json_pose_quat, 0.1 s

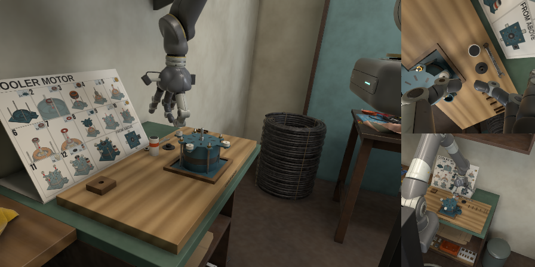R 620 -86 129, 1 0 -100, 74 -68 0, 22, tips 0 -24 158, 30 124 157, 0 22 160, -30 121 161. Camera 305 635 379, 28 -90 -34, -95 -32 6
{"arm": {"position": [0.620, -0.086, 0.129], "rotation": [0.001, 0.916, 0.402, 0.003], "gripper": 0.022, "thumb": [0.000, -0.024, 0.158], "index": [0.030, 0.124, 0.157], "middle": [0.000, 0.022, 0.160], "ring": [-0.030, 0.121, 0.161]}}

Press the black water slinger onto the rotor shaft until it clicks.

{"arm": {"position": [0.645, -0.114, 0.102], "rotation": [0.000, 0.969, 0.248, 0.000], "index": [0.030, 0.125, 0.157], "middle": [0.000, 0.021, 0.160], "ring": [-0.030, 0.125, 0.157]}}
